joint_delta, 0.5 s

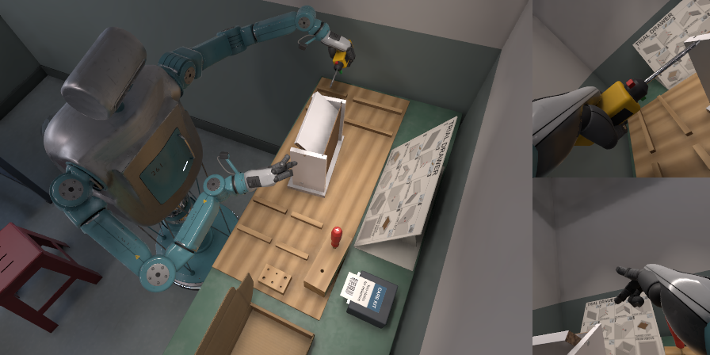R joints 63 16 -80 111 -33 -55 135, 509 127 296, 45 86 -26, 79 -24 56, 0, tips 52 87 90, 15 58 127, 6 44 75. L joints 2 68 29 80 76 -57 -12, 477 644 212, 25 -1 -97, -96 -16 -25, 0, tips 20 -55 101, 20 -54 116, 5 -42 98. Torso joints 305. Base. Camera 795 -371 1172, -32 42 -85, 88 46 -11

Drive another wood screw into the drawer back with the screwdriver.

R500500500501500499499500t479459490i495493497 L486482484523477507525500t505475477i500516491m501511484 B500500500
